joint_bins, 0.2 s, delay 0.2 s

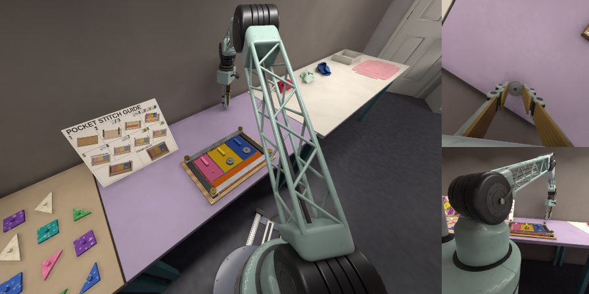R joints 4 61 58 0 61 125, 1052 -78 56, 0 0 -100, -77 63 0, 38. Torso joints 37. Base. Head -13 48. Camera 58 192 705, 66 -15 -74, -23 -97 0

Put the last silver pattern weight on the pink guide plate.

125 112 158 128 113 131 1 128 128 128 128 128 128
